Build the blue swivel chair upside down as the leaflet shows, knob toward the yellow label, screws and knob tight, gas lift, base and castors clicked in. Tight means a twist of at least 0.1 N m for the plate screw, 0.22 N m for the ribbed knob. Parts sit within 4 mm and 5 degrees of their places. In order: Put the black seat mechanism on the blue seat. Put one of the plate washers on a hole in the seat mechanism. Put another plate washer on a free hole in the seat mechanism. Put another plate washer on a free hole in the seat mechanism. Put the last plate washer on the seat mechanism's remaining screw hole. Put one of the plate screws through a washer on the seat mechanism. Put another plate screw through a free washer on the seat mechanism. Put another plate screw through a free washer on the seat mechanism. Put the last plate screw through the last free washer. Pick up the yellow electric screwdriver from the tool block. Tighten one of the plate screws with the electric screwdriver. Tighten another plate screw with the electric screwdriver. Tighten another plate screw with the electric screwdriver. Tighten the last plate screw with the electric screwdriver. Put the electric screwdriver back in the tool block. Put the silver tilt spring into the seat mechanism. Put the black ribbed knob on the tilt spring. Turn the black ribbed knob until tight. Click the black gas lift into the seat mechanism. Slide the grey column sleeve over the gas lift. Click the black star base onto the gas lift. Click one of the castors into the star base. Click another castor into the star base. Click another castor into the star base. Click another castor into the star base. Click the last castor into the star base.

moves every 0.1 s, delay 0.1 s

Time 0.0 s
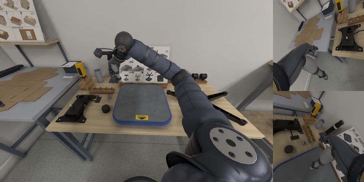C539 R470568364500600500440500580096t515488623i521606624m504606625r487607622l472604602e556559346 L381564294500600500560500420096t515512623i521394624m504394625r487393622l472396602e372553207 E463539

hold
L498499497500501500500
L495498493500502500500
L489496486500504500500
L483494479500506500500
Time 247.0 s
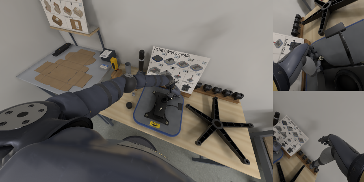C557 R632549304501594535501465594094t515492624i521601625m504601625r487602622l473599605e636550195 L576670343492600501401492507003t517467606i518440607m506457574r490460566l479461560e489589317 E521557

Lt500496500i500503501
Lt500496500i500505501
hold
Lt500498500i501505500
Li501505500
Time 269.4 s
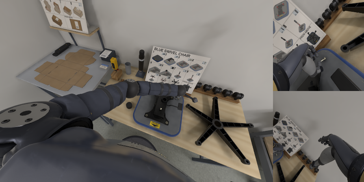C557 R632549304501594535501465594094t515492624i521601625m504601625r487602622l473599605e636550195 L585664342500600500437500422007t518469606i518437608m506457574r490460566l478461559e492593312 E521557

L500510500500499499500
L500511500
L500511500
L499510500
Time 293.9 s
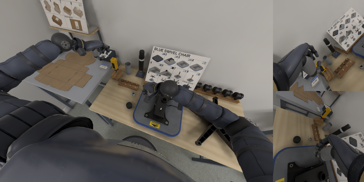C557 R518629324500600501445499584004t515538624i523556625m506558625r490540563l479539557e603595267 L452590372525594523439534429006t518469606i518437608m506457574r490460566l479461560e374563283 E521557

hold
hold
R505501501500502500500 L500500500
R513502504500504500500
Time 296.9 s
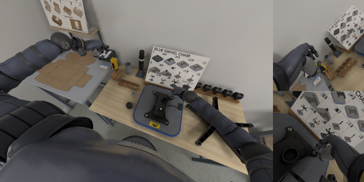C557 R574660341498600506510494599004t515538624i523556625m506558625r490540563l479539557e613602244 L451590372523594525439534428006t518469606i518437608m506457574r490460566l479461560e374564283 E521557

hold
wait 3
R501500500
R501501500
R501503500
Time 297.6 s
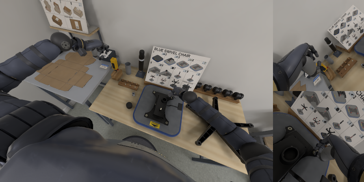C557 R575660341498600506510494599004t515538624i523556625m506558625r490540563l479539557e613603244 L451590372523594525439534428006t518469606i518437608m506457574r490460566l479461560e374564283 E521557

R500504500
R500504500
R500504500
hold
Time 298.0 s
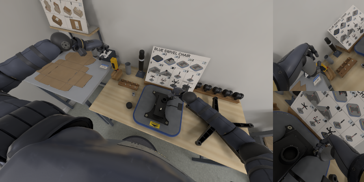C557 R575662341498600506510494599004t515538624i523556625m506558625r490540563l479539557e613603244 L451590372523594525439534428006t518469606i518437608m506457574r490460566l479461560e374564283 E521557

hold
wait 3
R500502500
R500503500
R500504500
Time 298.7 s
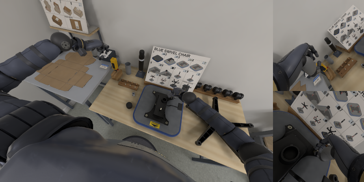C557 R575663341498600506510494599004t515538624i523556625m506558625r490540563l479539557e612603244 L451590372523594525439534428006t518469606i518437608m506457574r490460566l479461560e374564283 E521557

R500504500
hold
R500501500
hold
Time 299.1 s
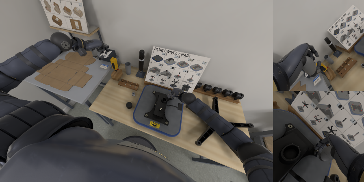C557 R575664341498600506510494599004t515538624i523556625m506558625r490540563l479539557e612604244 L451590372523594525439534428006t518469606i518437608m506457574r490460566l479461560e374564283 E521557

hold
Rt500501500
Rm500499500
Rt500499500i500501500m500501500
Rt500498500i500503500m500503500
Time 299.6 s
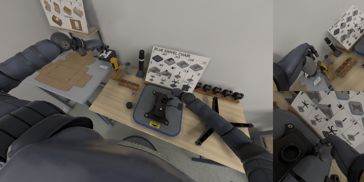C557 R575664341498600506510494599005t515537624i523556625m506558625r490540563l479539557e612604244 L451590372523594525439534428006t518469606i518437608m506457574r490460566l479461560e374564283 E521557

Rt500497500i500504500m500504500
Rt500496500i500505500m500504500
Rt500496500r500500502l500500501
Rl500500502
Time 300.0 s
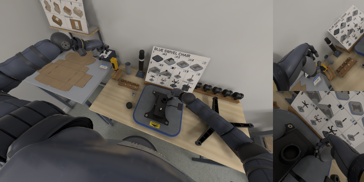C557 R575664341498600506510494599012t515534624i523560625m506562625r490540563l479539557e612604244 L451590372523594525439534428006t518469606i518437608m506457574r490460566l479461560e374564283 E521557

Rt500498500i500501500r500500502
Rr500500502l500500502
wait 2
R500498500
R500495500
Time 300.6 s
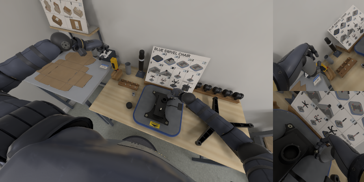C557 R575664341498600506510494599016t515531624i523562625m506563625r490540566l479539560e612604244 L451590372523594525439534428006t518469606i518437608m506457574r490460566l479461560e374564283 E521557

R500490499
R501486499
R504480497e511489499
R508474494501499500500
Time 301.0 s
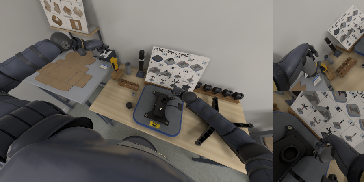C557 R575660341498600507510494599016t515531624i523562625m506563625r490540566l479539560e613603244 L451590372523594525439534428006t518469606i518437608m506457574r490460566l479461560e374564283 E521557

R512467491502499500500
R516462489502499500500
R519458486503499499500
R521455485503499499500
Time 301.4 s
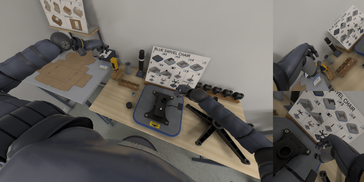C557 R580647338498600509509491599016t515531624i523562625m506563625r490540566l479539560e620596240 L451590372523594525439534428006t518469606i518437608m506457574r490460566l479461560e374563283 E521557

R522455484503499500500 L500500500
R522455485503499500500
R522456485503499499500e518470479
R523456484503499499500
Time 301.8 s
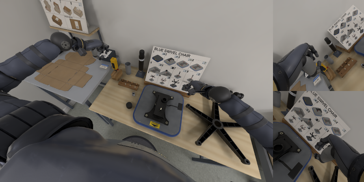C557 R589627331499599514508486599017t515531624i523562625m506563625r490540566l479539560e629585230 L451590373523594525439534428006t518469606i518437608m506457574r490460566l479461560e374563283 E521557

R523455484503499500500
R523455484503499500500
R523456484503499499500
R524456484503499499500
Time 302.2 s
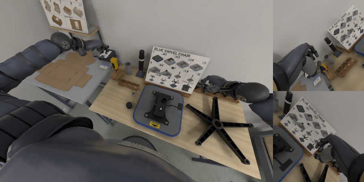C557 R599608325500598519506481598017t515531624i523562625m506563625r490540566l479539560e635573220 L451590373523594525439534428006t518469606i518437608m506457574r490460566l479461560e374563283 E521557

R524456484503499500500
R524456484503499500500
R524456484504499500500
R525457484504499500500
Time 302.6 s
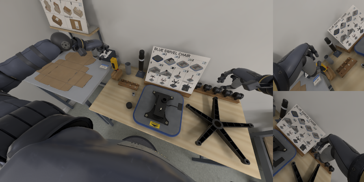C557 R610588318500597524505476597017t515531624i523562625m506563625r490540566l479539560e638561209 L451590373523594525439534428006t518469606i518437608m506457574r490460566l479461560e374563283 E521557

R525457484503498500500
R525456485503498499500
R524457485503499499500
R523458485503499500500
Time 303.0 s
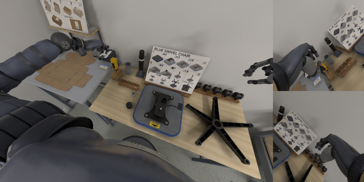C557 R621569311501596530502470596017t515531624i523562625m506563625r490540566l479539560e637553199 L451590373523594525439534428006t518469606i518437608m506457574r490460566l479461560e374563283 E521557

R521463486503499500500
R518470489
R513478493501500500500
R508486496501500500500
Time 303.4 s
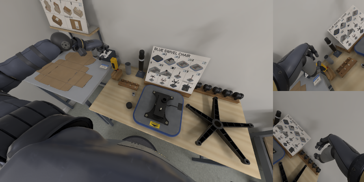C557 R630553306501594533501467594017t515531624i523562625m506563625r490540566l479539560e636550195 L451590373523594525439534428006t518469606i518437608m506457574r490460566l479461560e374563283 E521557

R504494498
R502498499
hold
hold
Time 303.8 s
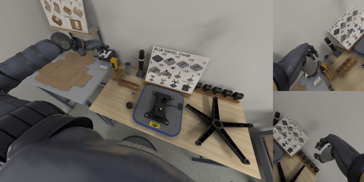C557 R632549304501594534501466594017t515531624i523562625m506563625r490540566l479539560e636550195 L451590373523594525439534428006t518469606i518437608m506457574r490460566l479461560e374563283 E521557

hold
Lt500503504i499496506m500500504
Lt500514514i499484515m499496522
Lt500528517i501469516m498473543
Lt500533512i503467509m499448544
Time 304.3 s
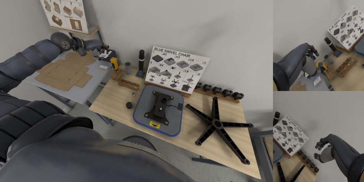C557 R632549304501594534501466594017t515531624i523562625m506563625r490540566l479539560e636550195 L451590373523594525439534428022t518477617i517425620m506456589r490460566l479461560e374563283 E521557

Lt499529503i505477501m501445526
Lt498516499i506489498m502466506
Lt498507498m502484499
Lm501494500
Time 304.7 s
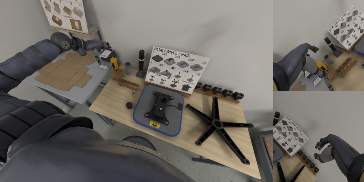C557 R632549304501594534501466594017t515531624i523562625m506563625r490540566l479539560e636550195 L451590373523594525439534428096t516511624i523398625m506399625r490460566l479461560e374563283 E521557

hold
Lt499497501i500499500m500503500
L501503499t499484502i500508500m500512500
L502507497500500501500t500483502i500510500m500512500
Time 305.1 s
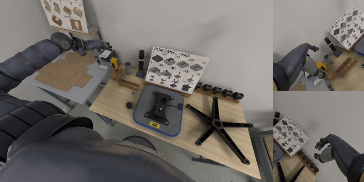C557 R632549304501594534501466594017t515531624i523562625m506563625r490540566l479539560e636550195 L451590373523594525439534428096t515510623i524398626m507397625r490460566l479461560e374563283 E521557

L503515495499499501500t500487500i500510499m500512500
L505522494498498502500t500491500i500510500m500512500
L507531491497498502500t500489500i500512500m500512500
L509538489497498503500t500487500i500512500m500512500
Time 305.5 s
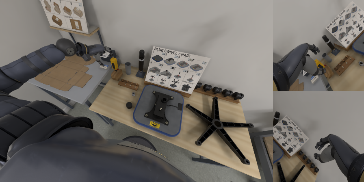C557 R632549304501594534501466594017t515531624i523562625m506563625r490540566l479539560e636550195 L453598370520595523439531427063t515492625i524413626m507413625r490460566l479461560e374564283 E521557

L509543489497497503500t500490500i500511500m500512500
L509542491497497503500t500491500i500512500m500512500e504509506
L510542493496498503500t500491500i500511500m500511500e509536503
L513543497496498503500t500497500i500506500m500505500e515551502
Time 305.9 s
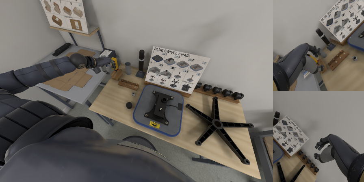C557 R632549304501594534501466594017t515531624i523562625m506563625r490540566l479539560e636550195 L457616366515597519441524423035t515479625i524429626m507429625r490460566l479461560e375564285 E521557

L514545501496497503500t500496500i500503500m500503500
L516544506495497503500t500496499i500503499m500502499
L518544510495497504500t500497500i500501500m500501500
L520542513496496504500t500499500
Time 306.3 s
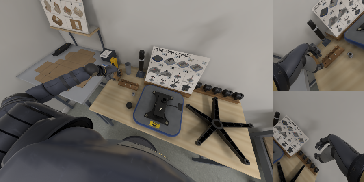C557 R632549304501594534501466594017t515531624i523562625m506563625r490540566l479539560e636550195 L463636367510599512443516419024t515473624i524434625m506434625r490460566l479461560e383586287 E521557

R500500500 L519541515496495503500
L518540519495494503500
L515538520495494503500
L513535521496495503500
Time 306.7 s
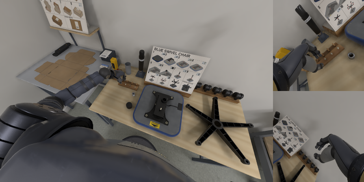C557 R632549304501594534501466594017t515531624i523562625m506563625r490540566l479539560e636550195 L471654374505600505449507414024t515473625i524434626m507433625r490460566l479461560e399602292 E521557

L509531519496496503500
L505525516497496502500
L502519511
L500512505500499501500
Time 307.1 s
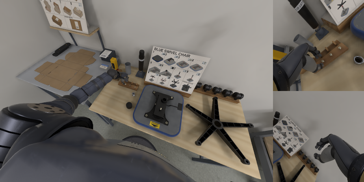C557 R632549304501594534501466594017t515531624i523562625m506563625r490540566l479539560e636550195 L474666381501600499454500411024t515473625i524434626m507433625r490460566l479461560e411609298 E521557

L499506502
hold
L500501500500500500500
hold
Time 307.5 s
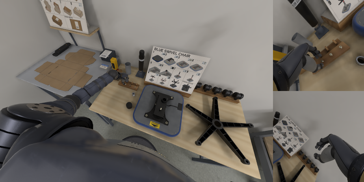C557 R632549304501594534501466594017t515531624i523562625m506563625r490540566l479539560e636550195 L474669382500600499454499411024t515473625i524434626m507433625r490460566l479461560e414610299 E521557

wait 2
L499502500
L499504500500499500500
L500507500
L500509500
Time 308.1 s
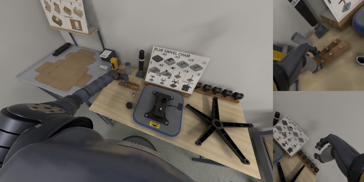C557 R632549304501594534501466594017t515531624i523562625m506563625r490540566l479539560e636550195 L474670382500600499455499411024t515473625i524434626m507433625r490460566l479461560e414610298 E521557

L500510499501500500500
L500508499
L500505500
L499503500
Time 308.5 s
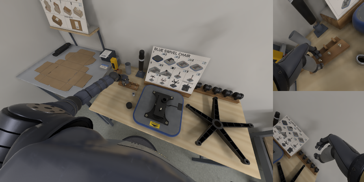C557 R632549304501594534501466594017t515531624i523562625m506563625r490540566l479539560e636550195 L474674382500600500455500411024t515473625i524434626m507433625r490460566l479461560e415611298 E521557

hold
hold
Lt500495500i500505500m500505500
Lt500494500i500506500
L500501500i500506500m500506500
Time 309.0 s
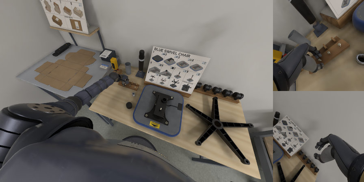C557 R632549304501594534501466594017t515531624i523562625m506563625r490540566l479539560e636550195 L474674382500600500455500411022t515472625i524434626m507435626r490460566l479461560e415611298 E521557

Lt500495500i500506500m500506500
Lt500495500i500506500m500506500
L500501500t500496499i500503499m500502499l500499499
Lt500495499i500503499m500502499r500500498l500499498
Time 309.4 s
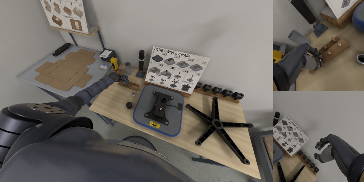C557 R632549304501594534501466594017t515531624i523562625m506563625r490540566l479539560e636550195 L474674382500600500455500411008t515466625i524442626m507443626r490460566l479461560e416611298 E521557

Li500502499
Lm500502500r500499498l501500498
hold
hold
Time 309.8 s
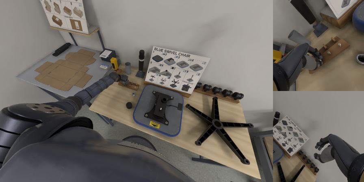C557 R632549304501594534501466594017t515531624i523562625m506563625r490540566l479539560e636550195 L474674382500600500455500411004t515464625i524445625m507443625r490460564l479460558e416611298 E521557

L500499500r500500499
L500496500
L500492501
L500488500
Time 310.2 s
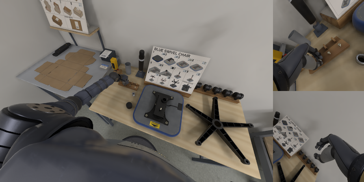C557 R632549304501594534501466594017t515531624i523562625m506563625r490540566l479539560e636550195 L474674382500600500455500411004t515463625i524445625m507443626r490459563l479461557e415611298 E521557

L503483499
L507481497
L515478494
L522477490
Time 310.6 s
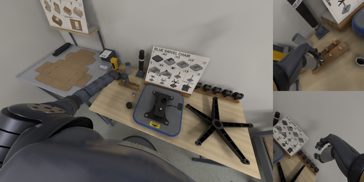C557 R632549304501594534501466594017t515531624i523562625m506563625r490540566l479539560e636550195 L476667382500600500455500411004t515463625i524445625m507443626r490459563l479461557e414610298 E521557

L532477486
L540478483
L546480481
L548482480
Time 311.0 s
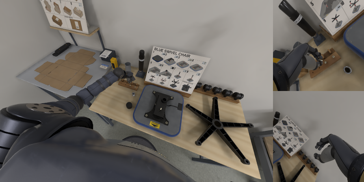C557 R632549304501594534501466594017t515531624i523562625m506563625r490540566l479539560e636550195 L489657376500600500455500411004t515463625i524445625m507443626r490459563l479461557e419612299 E521557

L549485480
L549489479
L549491478
L549494478e536506503
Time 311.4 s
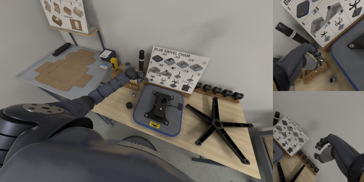C557 R632549304501594534501466594017t515531624i523562625m506563625r490540566l479539560e636550195 L510651367500600500455500411004t515463625i524445625m507443626r490459563l479461557e432616301 E521557

L547499480e536505502
L544505481e535504498
L536509484m500502499e529504496
L527511488
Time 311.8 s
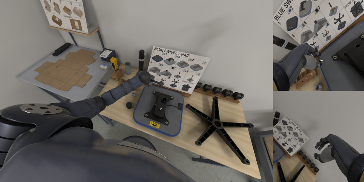C557 R632549304501594534501466594017t515531624i523562625m506563625r490540566l479539560e636550195 L530650359500600500455500411004t515463625i524445625m507443626r490459563l479461557e448618301 E521557

L517510493
L509507497
hold
L500501499
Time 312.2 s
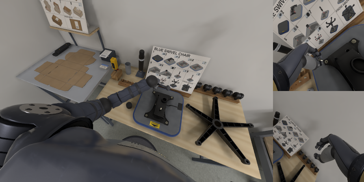C557 R632549304501594534501466594017t515531624i523562625m506563625r490540566l479539560e636550195 L539654355500600500455500411004t515463625i524445625m507444625r490459563l479461557e455619300 E521557

hold
hold
hold
L501504500498500500500
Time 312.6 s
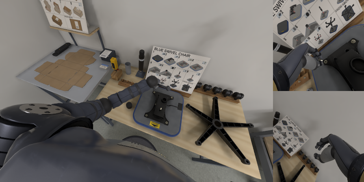C557 R632549304501594534501466594017t515531624i523562625m506563625r490540566l479539560e636550195 L539654355500600500455500411004t515463625i524445625m507444625r490459563l479461557e455619300 E521557

L501509500496500501500
L502512500495500502500
L502512500495500502500
L501510499
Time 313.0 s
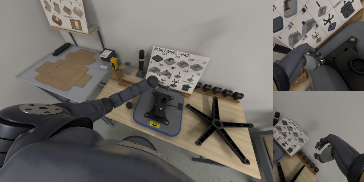C557 R632549304501594534501466594017t515531624i523562625m506563625r490540566l479539560e636550195 L539658355498600494455494411004t515463625i524445625m507444625r490459563l479461557e457619300 E521557

L500507499499500500500
hold
hold
hold
hold
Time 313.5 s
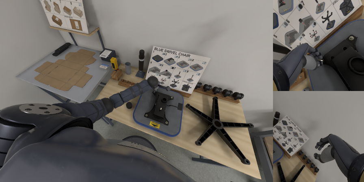C557 R632549304501594534501466594017t515531624i523562625m506563625r490540566l479539560e636550195 L540661355498600492455492411004t515463625i524445625m507444625r490459563l479461557e458619300 E521557

hold
L500500501
L500501501
L500502501
L500504500
L500504500
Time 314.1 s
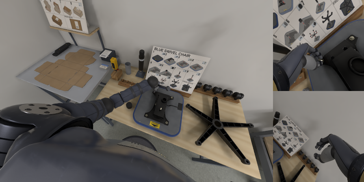C557 R632549304501594534501466594017t515531624i523562625m506563625r490540566l479539560e636550195 L540661355498600492455492411004t515463625i524445625m507444625r490459563l479461557e458619300 E521557

L500503500
L500502500
hold
hold
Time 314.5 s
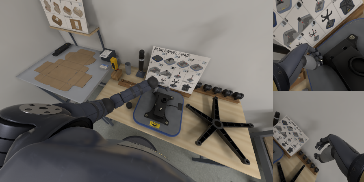C557 R632549304501594534501466594017t515531624i523562625m506563625r490540566l479539560e636550195 L540663355498600492455492411004t515463625i524445625m507444625r490459563l479461557e458619300 E521557

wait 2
L499501500
L499503500
L500505500
L500504500
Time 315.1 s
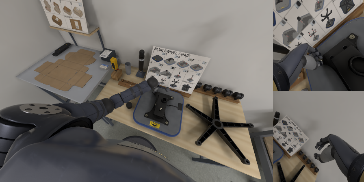C557 R632549304501594534501466594017t515531624i523562625m506563625r490540566l479539560e636550195 L539664355498600492455492411004t515463625i524445625m507444625r490459563l479461557e458619299 E521557

L500502500
hold
hold
hold
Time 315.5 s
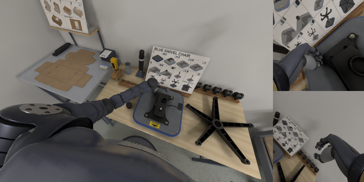C557 R632549304501594534501466594017t515531624i523562625m506563625r490540566l479539560e636550195 L540665355498600492455492411004t515463625i524445625m507444625r490459563l479461557e458619299 E521557

Lt501498499
Lt500499500m500501500
Lt499500500i500499500m500499500
Lt500501500i500498500m500498500
